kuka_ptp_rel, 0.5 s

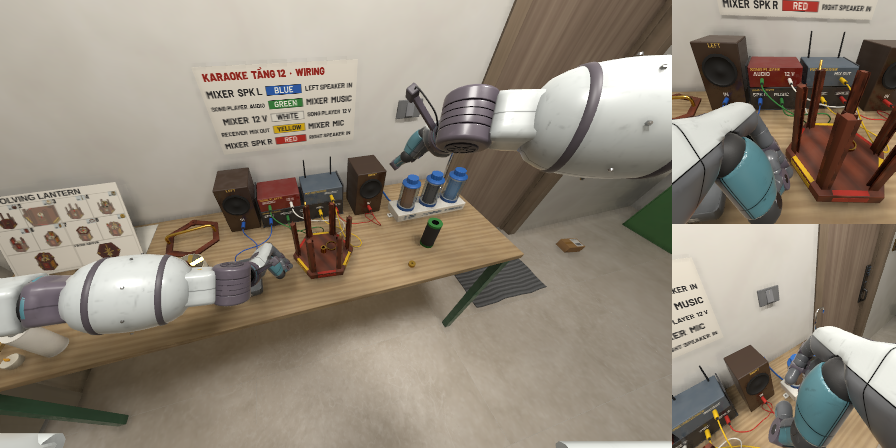R joints 120 57 -110 126 49 -68 131, 676 -174 432, 36 44 -82, 77 -64 -1, 14, tips 24 34 133, 26 82 135, 8 54 93. L joints 71 62 -99 128 6 -57 131, 552 160 114, 23 -49 -84, -91 -42 0, 0, tips 30 -54 100, 26 -60 154, 8 -54 93. Torso joints 558. Base. Head 0 45. Camera 123 0 741, 71 0 -71, 0 -100 0

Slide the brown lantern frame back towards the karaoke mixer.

R: PTP_REL {A1 -0.29, A2 -0.10, A3 -0.15, A4 -0.12, A5 -0.10, A6 0.12, A7 0.08}
R: GRIP(14.0)
L: PTP_REL {A1 11.00, A2 5.02, A3 3.21, A4 9.75, A5 17.28, A6 -9.08, A7 -9.73}
SET_torso({t1 1.2})
